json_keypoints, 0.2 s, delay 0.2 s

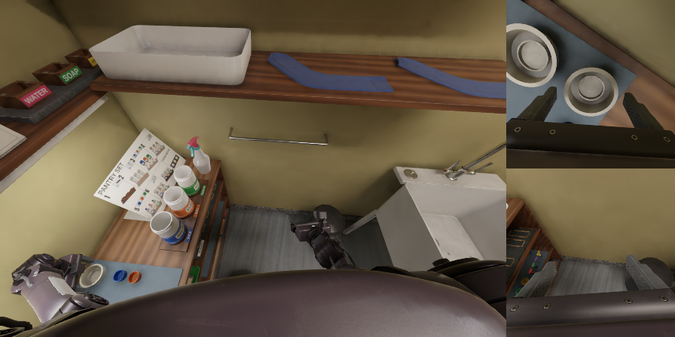R 362 -237 986, 78 0 -62, 0 -100 0, 104. L 277 653 838, 0 0 -100, 97 25 0, 99. Base. Head -7 53. Camera 127 -8 1650, 60 -7 -80, -12 -99 0
{"right": {"points": [267.6, -237.5, 1060.5, 361.7, -175.6, 986.1, 361.9, -299.4, 986.2]}, "left": {"points": [276.5, 652.6, 957.9, 334.4, 667.3, 838.1, 219.2, 638.1, 837.8]}, "base": [0.0, 0.0, 0.000], "head": [-0.120, 0.919]}

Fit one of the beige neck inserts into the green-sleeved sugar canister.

{"right": {"points": [267.7, -237.4, 1060.6, 361.7, -175.4, 986.1, 361.9, -299.2, 986.2]}, "left": {"points": [277.5, 652.6, 947.7, 335.2, 667.1, 827.8, 220.0, 638.0, 827.7]}, "base": [-0.1, 0.0, 0.000]}
